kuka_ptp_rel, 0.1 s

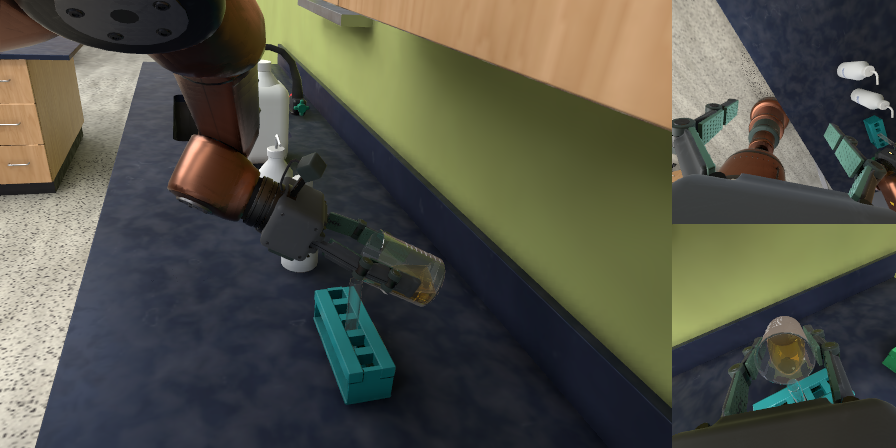R joints 100 94 -125 118 -153 81 -55, 492 -652 159, 46 -79 -41, -87 -50 0, 68. L joints 123 31 -83 71 123 -97 66, 588 -36 417, 0 0 -100, 0 -100 0, 138. Torso joints 483. Camera -41 -828 508, 79 40 -47, 49 -87 7

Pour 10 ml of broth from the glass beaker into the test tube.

R: PTP_REL {A1 -0.28, A2 -0.22, A3 0.01, A4 0.06, A5 -0.38, A6 0.21, A7 0.64}
R: GRIP(58.7)
